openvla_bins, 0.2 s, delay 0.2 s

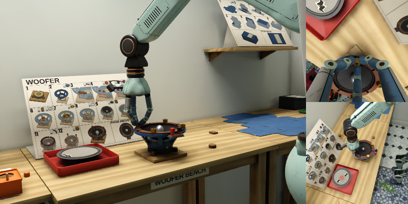R -53 65 1059, 3 99 14, 65 -13 75, 11, tips 0 -13 146, 12 6 146, -12 8 146. Base. Camera 321, -3 -99 -14

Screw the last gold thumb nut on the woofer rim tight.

128 128 128 130 208 139 0 128 128 128 128 128 128 128 128 128 128 128 128
